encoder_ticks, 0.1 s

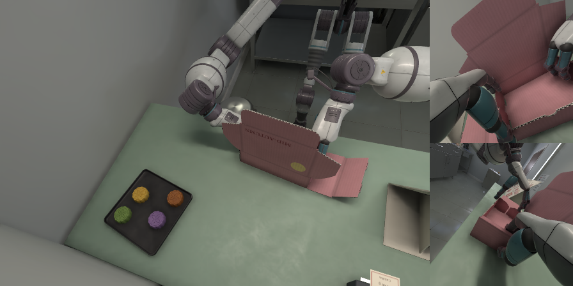R joints 74 37 -21 80 87 -92 -59, 791 -275 907, 2 16 -99, 17 97 16, 3, tips 22 56 149, 30 79 154, 5 79 154. L joints 101 26 -72 103 37 -84 65, 794 -48 960, 10 -1 -100, -99 10 -10, 114, tips 21 11 153, 30 -121 155, 6 -126 153. Torso joints 412. Base. Camera 1261 -119 1654, -49 -29 -82, -32 94 -14
2887,2464,1804,2956,3043,1006,1382,3,22,56,149,30,79,154,5,79,154,3194,2343,1224,3219,2469,1091,2783,114,21,11,153,30,-121,155,6,-126,153,412,0,0,2048

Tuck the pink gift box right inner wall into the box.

2894,2461,1798,2954,3037,1001,1388,0,23,60,147,30,74,153,5,77,153,3192,2340,1225,3207,2487,1089,2776,99,21,9,154,30,-121,155,6,-120,154,411,0,0,2048
